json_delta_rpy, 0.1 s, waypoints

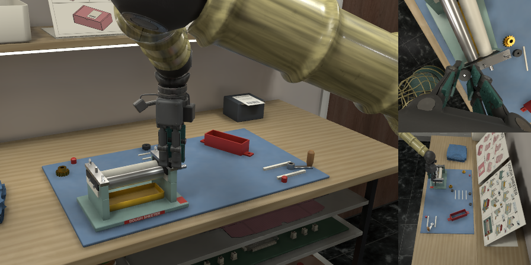R 435 -676 138, 0 1 -100, -48 -88 -1, 23. Base. Camera 653 220 562, -28 -89 -37, -96 29 3

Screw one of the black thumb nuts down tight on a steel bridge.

{"arm": {"position": {"x": 1.0, "y": -0.8, "z": 0.3}, "rotation": {"roll": -0.3, "pitch": 0.1, "yaw": -27.0}, "grip": 0.12}, "base": {"forward": -0.1, "left": -0.1, "turn_left": 0.0}}
